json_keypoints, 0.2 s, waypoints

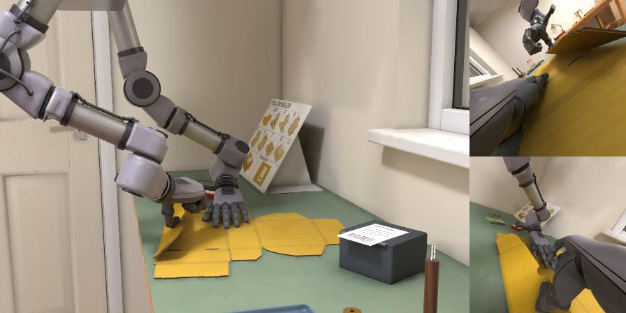R 177 -73 849, 20 42 -89, 77 50 41, 23, tips 16 21 107, 23 75 110, 5 43 74, -11 40 66, -27 38 59. L 289 51 753, -5 -34 -94, 20 92 -34, 30, tips 56 -104 74, 30 -144 96, 5 -155 101, -20 -144 98, -44 -122 85. Base. Camera 3 -1272 1180, 23 96 -16, 97 -24 -1
{"right": {"points": [153.3, -123.4, 954.9, 160.7, -83.9, 839.8, 193.9, -62.4, 857.5], "thumb": [16.2, 20.8, 107.4], "index": [23.4, 74.5, 109.6], "middle": [5.0, 43.5, 74.3], "ring": [-11.3, 40.0, 66.2], "little": [-27.1, 37.7, 59.5]}, "left": {"points": [294.9, 91.5, 865.3, 293.9, 73.5, 744.0, 283.9, 27.6, 761.3], "thumb": [55.8, -104.1, 74.0], "index": [30.4, -143.9, 96.1], "middle": [5.0, -154.6, 100.6], "ring": [-20.1, -144.5, 97.5], "little": [-44.3, -122.0, 84.8]}, "base": [0.0, 0.0, 0.000]}

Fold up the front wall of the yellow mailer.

{"right": {"points": [123.9, -118.9, 963.7, 137.3, -76.5, 850.1, 170.5, -55.8, 870.3], "thumb": [11.1, 19.9, 109.4], "index": [23.4, 74.5, 109.3], "middle": [5.0, 43.2, 74.6], "ring": [-11.3, 40.7, 66.3], "little": [-26.9, 37.7, 58.8]}, "left": {"points": [292.1, 91.9, 850.9, 290.4, 82.2, 730.0, 283.6, 48.4, 738.0], "thumb": [55.7, -104.5, 74.1], "index": [27.4, -119.4, 116.0], "middle": [5.0, -127.2, 122.5], "ring": [-18.2, -125.4, 113.6], "little": [-43.8, -122.3, 84.6]}, "base": [0.2, -0.1, 0.000]}
